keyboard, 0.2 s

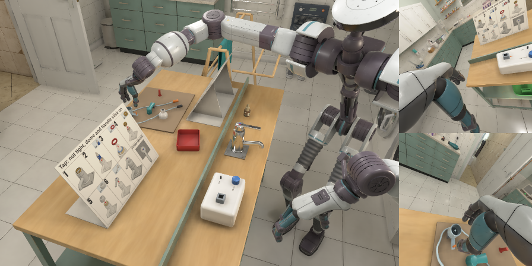R -358 873 1368, -1 100 -1, -74 0 68, 54, tips 21 21 153, 34 95 155, 9 95 154. L 290 752 515, 0 100 0, 98 0 18, 119, tips 22 14 152, 30 -130 154, 6 -130 154. Base. Camera 985, 0 62 78, 100 0 0

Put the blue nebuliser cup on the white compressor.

R> a7 f12 s4
